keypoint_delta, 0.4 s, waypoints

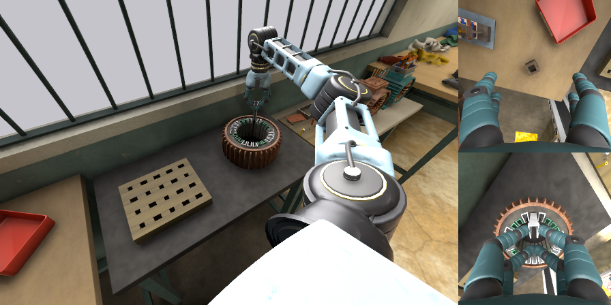R 104 400 633, 2 100 0, 98 -2 -21, 10, tips 18 -14 130, 19 12 131, -19 6 130, -19 -5 130. L -538 305 -2, 0 100 0, 66 0 75, 112, tips 19 66 131, 19 -66 131, -19 -66 131, -19 66 131. Base. Head -49 46. Camera 592, 0 72 69, 100 0 0

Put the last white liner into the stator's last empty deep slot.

R500510500509500498490500502t500509497i500486494m500489494r500511494 L500500500500500500500500500 B500500500 E501500
